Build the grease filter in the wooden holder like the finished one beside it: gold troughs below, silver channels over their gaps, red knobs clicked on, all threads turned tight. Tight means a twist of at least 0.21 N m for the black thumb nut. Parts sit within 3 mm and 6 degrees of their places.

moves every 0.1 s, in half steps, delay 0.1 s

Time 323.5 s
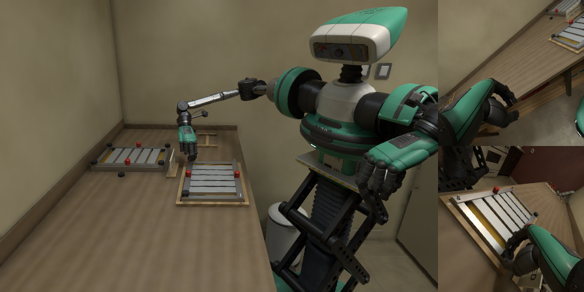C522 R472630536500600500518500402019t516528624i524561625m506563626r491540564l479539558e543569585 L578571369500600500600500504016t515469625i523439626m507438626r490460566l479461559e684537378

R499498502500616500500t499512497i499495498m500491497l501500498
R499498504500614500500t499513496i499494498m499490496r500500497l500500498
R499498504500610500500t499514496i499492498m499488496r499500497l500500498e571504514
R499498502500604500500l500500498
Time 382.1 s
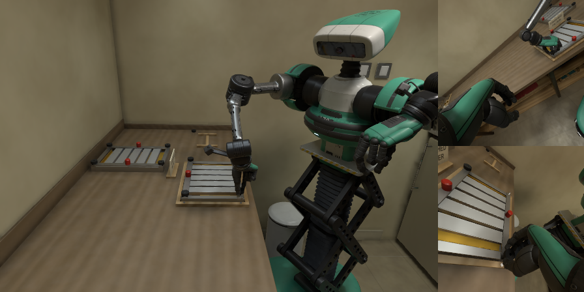C522 R520628465500600500532500595018t515528624i524559625m506563625r490543556l478542551e520551516 L590571397500600500600500504016t515469625i523439626m507438626r490460566l479461559e696537406

R497506503
R499506504
R499508504
R501510503500500500500
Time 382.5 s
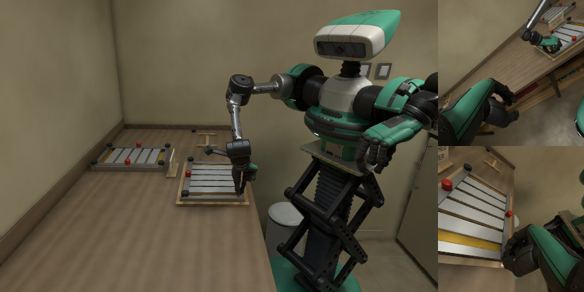C522 R520628466500600500532500595018t515528624i524559625m506563624r490543556l478542551e520551517 L590571397500600500600500504016t515469625i523439626m507438626r490460566l479461559e696537406

R502510501
hold
hold
R497508503
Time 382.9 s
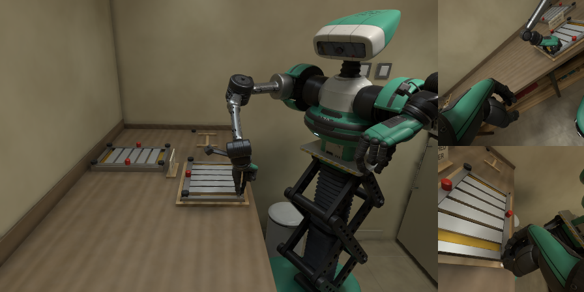C522 R520628466500600500532500595018t515528624i524558625m506562624r490543556l478542551e520551517 L590571397500600500600500504016t515469625i523439626m507438626r490460566l479461559e696537406

R496506505
hold
R501506504t500516496i499493498m500494499
R502506505
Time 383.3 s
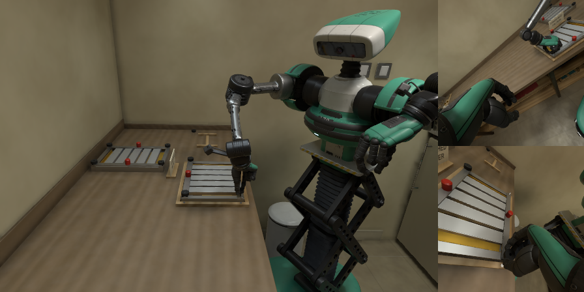C522 R519628466500600500532500595018t515528624i524558625m506562624r490543556l478542551e520551517 L590571397500600500600500504016t515469625i523439626m507438626r490460566l479461559e696537406

R503506503
hold
R503502499t501513496i499495498
R501500496t501510497i499496498m500494497
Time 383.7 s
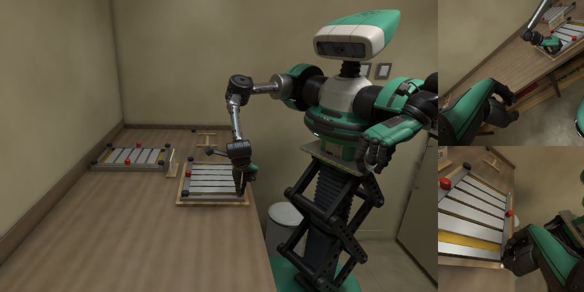C522 R520629466500600500532500595018t514528624i524558626m506563626r490543556l478542551e520552517 L590571397500600500600500504016t515469625i523439626m507438626r490460566l479461559e696537406

R501500496
R499500497m500494498
R497498497
R495498496
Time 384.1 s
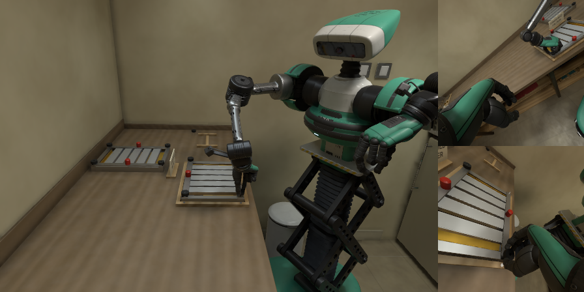C522 R520629466500600500532500595019t514528624i524559625m506564626r490543556l478542551e520552516 L590571397500600500600500504016t515469625i523439626m507438626r490460566l479461559e696537406

R494498498t501510497i499494498m500493497
R494500500t502512497i499493498m500491497
R495500502t502513497i498492498
R497498503t502514496m499490496
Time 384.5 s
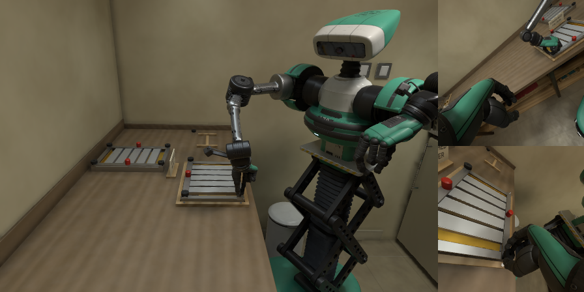C522 R520629466500600500532500595018t514529624i524559625m507564626r490543556l478542551e520552517 L590571397500600500600500504016t515469625i523439626m507438626r490460566l479461559e696537406

R497498503
R499502502
R502502501
R503502499
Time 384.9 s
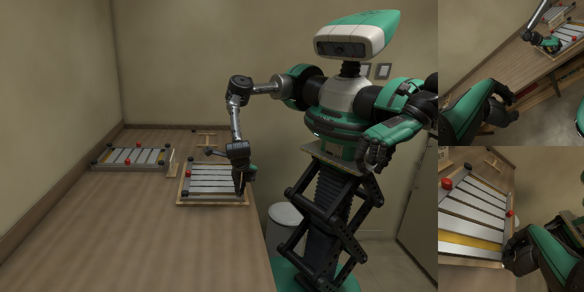C522 R520629466500600500532500595018t514528624i523559626m506563625r490543556l478542551e520552517 L590571397500600500600500504016t515469625i523439626m507438626r490460566l479461559e696537406

Rt501510498i500495498m500494498
hold
hold
R501502503500548500500t501511497e494506513
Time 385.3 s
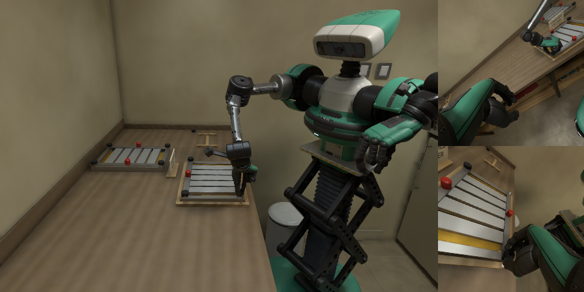C522 R520629466500600500532500595018t515527624i524558625m506563625r490543556l478542551e520552517 L590571397500600500600500504016t515469625i523438626m507438626r490460566l479461559e696537406

R503504503500594500500
R503504503500618500500t501513497m500493498e477518554
R504502501499620497500t501514496i498494498m500492497
R504502501499620497500t502516496i498493498m500491497e474506586
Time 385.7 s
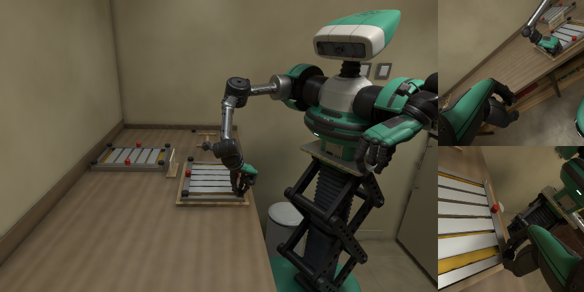C522 R520630466499600500582501558018t514528624i524558625m506563625r490543556l478542551e516555527 L590571397500600500600500504016t515469625i523439626m507438626r490460566l479461559e696537406

R504502499500620500500t502516495
R505500498500620500500e483490604
R505502498498620499500m500491496
R503500497498620499500e497478601
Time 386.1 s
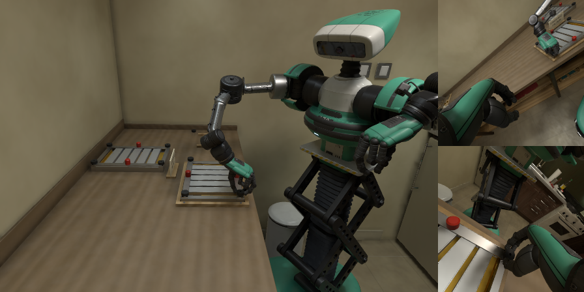C522 R521630466499600501594501466018t515528624i524558625m506563625r490543556l478542551e513554547 L590571397500600500600500504016t515469625i523439626m507438626r490460566l479461559e696537406

R503500497499616497500
R501500496499602497500e506458561
R501500496498586499500
R501500496500576500500
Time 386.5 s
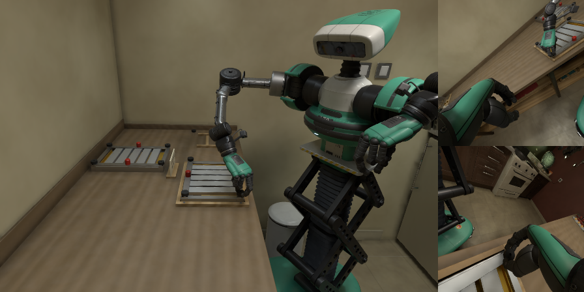C522 R522630465500600500553500415018t515528624i524558625m507563625r490543556l478542551e514546560 L590571397500600500600500504016t515469625i523439626m507438626r490460566l479461559e696537406

R501500496500558500500e509432486
R503500497500540500500
R503502497500528500500
R503502499501526498500t502515496i499494498m499492498
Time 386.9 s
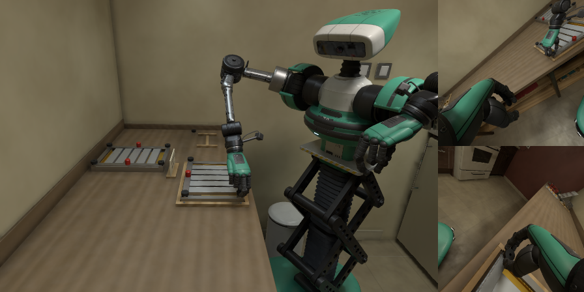C522 R522630465499600500518500402018t514527624i524558625m507563625r490543556l478542551e515533556 L590571397500600500600500504016t515469625i523439626m507438626r490460566l479461559e696537406

R502502501501526498500t503517495m499492497e515448463
R503502499501524498500e505482491
R503502499501524498500
R501500498500526500500m500491497
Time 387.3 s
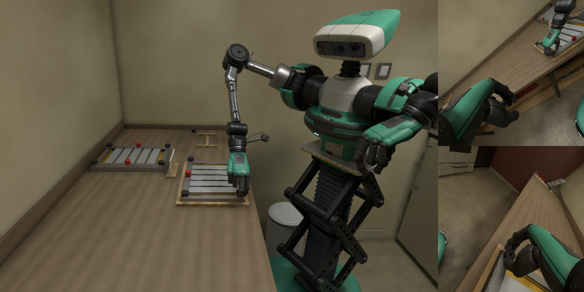C522 R522630465500600500501500400017t513527624i524557625m506563625r490543556l478542551e517528554 L590571397500600500600500504016t515469625i523439626m507438626r490460566l479461559e696537406

R501500498500528500500
R503502497502544501500e488584542 Le502500501
R501502496503572499500e488610540
R495500496501598498500
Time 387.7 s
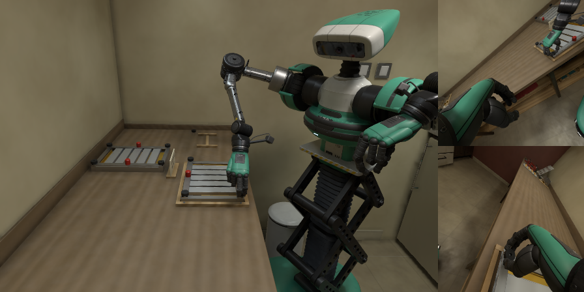C522 R522630464500600500475500403017t513527624i524557625m506563625r490543556l478542551e514544562 L590571397500600500600500504016t515469625i523439626m507438626r490460566l479461559e696537406

R492500497500614500500t505517496
R492502497502620501500e491540423
R492502497502622501500e496534401
R492502499502622501500e503528393
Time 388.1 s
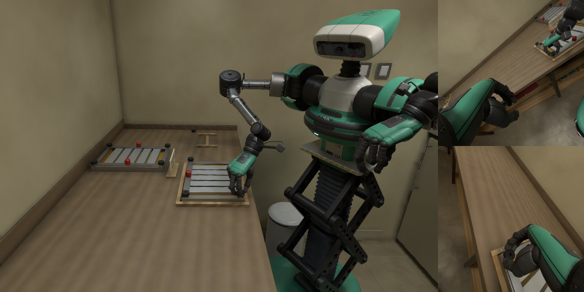C522 R521630464501600499414500449018t515527624i524557625m506562625r490543556l478542551e513554550 L590571397500600500600500504016t515469625i523439626m507438626r490460566l479461559e696537406

R494502500502622501500e509524393
R493502502503622499500
R493502502503622497500e521526414
R495502502505608498500e522498425
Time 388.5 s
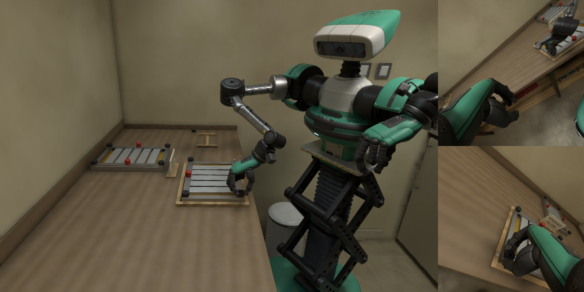C522 R520630464500600498409501541017t515527624i524557625m506562625r490543556l478542551e515560531 L590571397500600500600500504016t515469625i523439626m507438626r490460566l479461559e696537406

R497502501504566499500e515484450
hold
hold
R497502501501498498500t503516496m500493497
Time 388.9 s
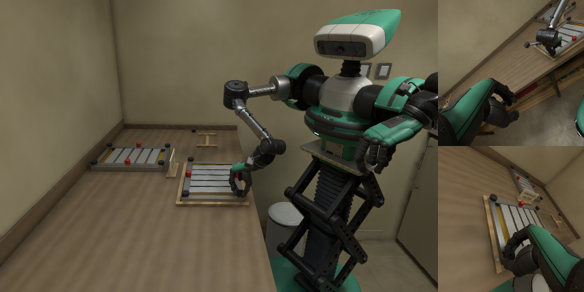C522 R520630464499600500424500565017t514527624i524557625m506562625r490543556l478542551e517558525 L590571397500600500600500504016t515469625i523439626m507438626r490460566l479461559e696537406

R498502499501496498500t501507498i499498499m500497499
R502502501501496498500t499500500i500501500m500501500
R504502501503488499500t500499500i500501500m500501500
R506502502503450499500t500498500i500501500m500502500
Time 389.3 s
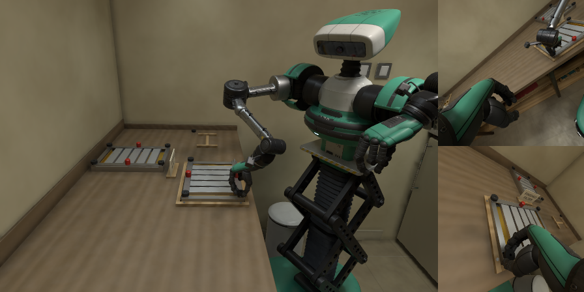C522 R520630464499600499422500563020t514526624i524559625m506564625r490543556l478542551e517557526 L590571397500600500600500504016t515469625i523439626m507438626r490460566l479461559e696537406

R507502504500406500500t500498500i500502500m500502500e483464549
R507500504498382499500t500496500i500503500m500504500e482454572
R505498504500378500500t500493500i500512499m500507500r500498504l500498504e483454585
R504496501500378500500t500496500i499512499m500505500r500499503l500499503
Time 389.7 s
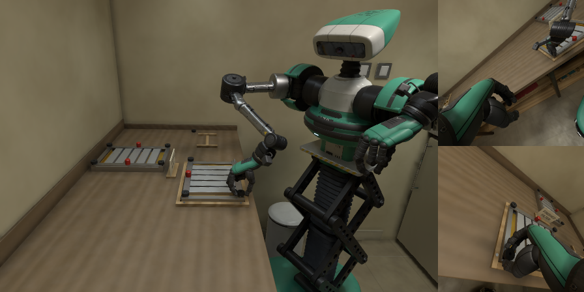C522 R521631465500600500400500502027t514523624i524563626m506567625r490543556l478542551e513549538 L590571397500600500600500504016t515469625i523439626m507438626r490460566l479461559e696537406

R502500501500378500500t500499500r500498507l501498506e495472606
R500496500498378499500t500502500i500502500m500501500r500500504l501500503e504466599
R499498502497380501500r500500504l500500503
R501502503498390499500r500500502l500500502e510462550 Le498504499
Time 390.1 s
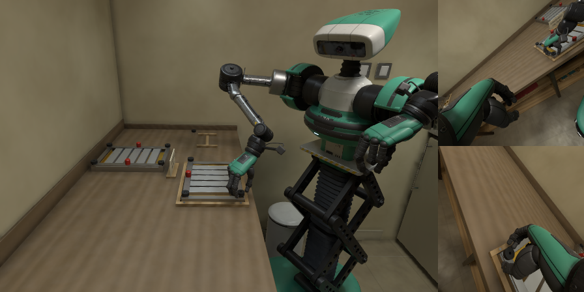C522 R521631465500600501434501425036t515521624i523573625m506571625r490541562l478540556e514543557 L590571397500600500600500504016t515469625i523439626m507438626r490460566l479461559e696537406

R498496499498402499500r500500502
R499498497498418499500e517412463
R496498499498444499500r500500502l501500501e520416443
R492496497498466499500e514450458
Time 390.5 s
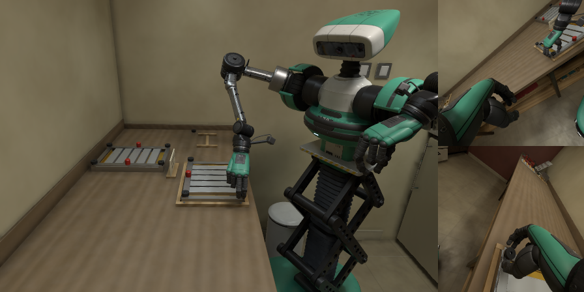C522 R522631465500600501494501400035t515522624i524572625m506571625r490541564l478540558e517528553 L590571397500600500600500504016t515469625i523439626m507438626r490460566l479461559e696537406

R492496497498476499500r500499501e501494496
R496498499499474502500l500499501e489536526
R500498500500472500500
R499500502500472500500
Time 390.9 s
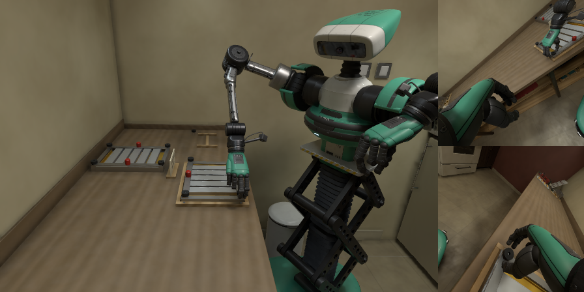C522 R521630465499600500513500401035t515522624i524572625m506571625r490541566l478539559e515533556 L590571397500600500600500504016t515469625i523439626m507438626r490460566l479461559e696537406

R499498502498474499500e490564535 Le502500501
R498500499500474500500
R500500500500464500500e495564515
R498500499499438502500e495584502
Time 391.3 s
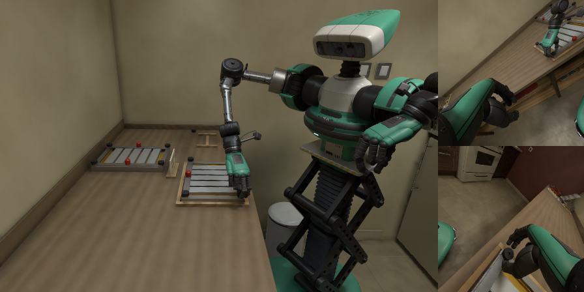C522 R521630465500600501532500405035t515522624i524572625m506571625r490540566l478539559e514545561 L590571397500600500600500504016t515469625i523439626m507438626r490460566l479461559e696537406

R497500501499412502500
R499502502500394500500
R501498498498384499500e495532410
R501500498500378500500
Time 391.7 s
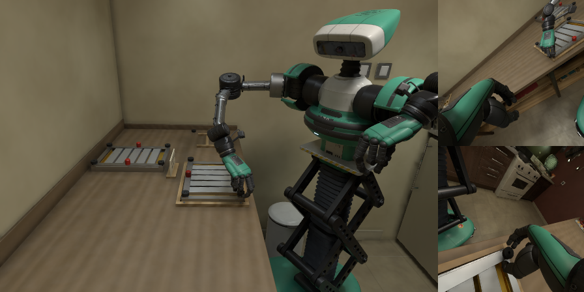C522 R521631465500600500582500443035t515522624i524572625m506571625r490540566l478539559e513558551 L590571397500600500600500504016t515469625i523439626m507438626r490460566l479461559e696537406

R501500498499376502500e509508389
R501500498499378502500
R500500500501378503500e523488390
R500500500501376503500
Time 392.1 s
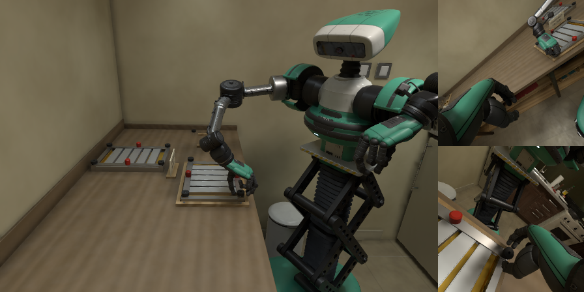C522 R521631465501600499597499525035t515522624i524572625m506571625r490540566l478539559e515559530 L590571397500600500600500504016t515469625i523439626m507438626r490460566l479461559e696537406

R498498499501376504500e527476421
R500500500501378504500
R498498499501380504500e519470458
R498498499501416504500
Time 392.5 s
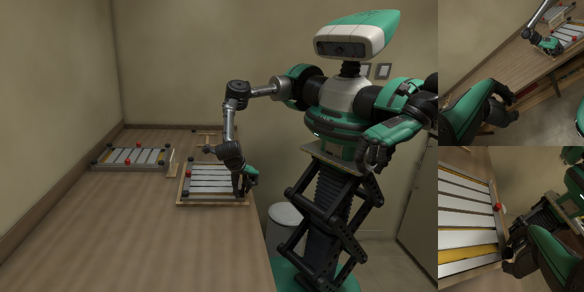C522 R522631465501600500544500590035t515522624i524572625m506571625r490540566l478539559e520555517 L590571397500600500600500504016t515469625i523439626m507438626r490460566l479461559e696537406

R497498501501462504500
hold
hold
R498500499500500500500
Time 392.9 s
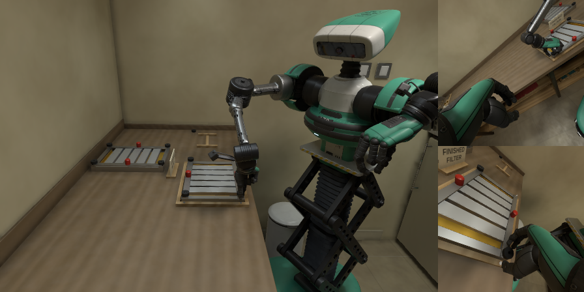C522 R521630465500600500518500598035t515522624i524572625m506571625r490540566l478539559e520553516 L590571397500600500600500504016t515469625i523439626m507438626r490460566l479461559e696537406

hold
Rt500504500i500497500m500496500
R500500500500502500500t500505500i500496500m500495500
R500500500500504500500m500495500
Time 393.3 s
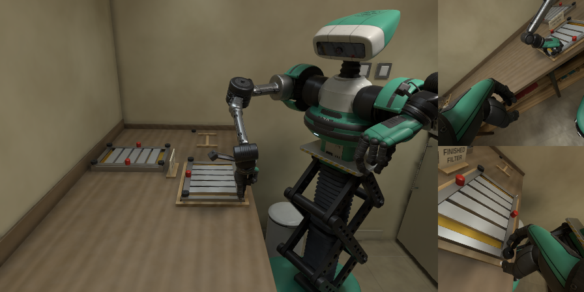C522 R521630465500600500518500598032t515523624i524571625m506570625r490540566l478539559e521553516 L590571397500600500600500504016t515469625i523439626m507438626r490460566l479461559e696537406

R500498500500506500500t500504500i500496500m500495500
R500498500500524500500t500504500i500496500m500495500
R500500500500564500500t500504500m500495500
R500500500500600500500t500499500i500496500m500500499e488516530
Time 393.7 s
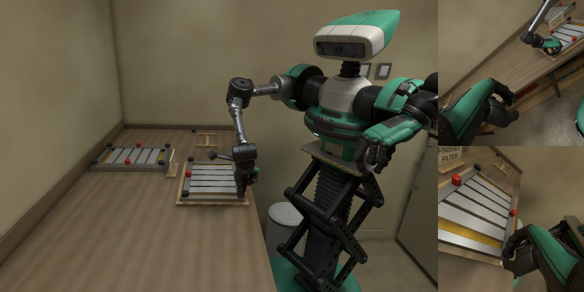C522 R521630465500600500530500595022t514528624i524566625m506564626r490540566l478539559e520555517 L590571397500600500600500504016t515469625i523438626m507438626r490460566l479461559e696537406

R497500501500616500500t501502499i500499500m500498499
R497498501500618500500t502509498i499497499m500495498r500500499l501500499e476510564
R499500502501618498500t503516496i499495498m500491497r500500497l501501497
R500498500499618497500t503517495i499494498e474500593
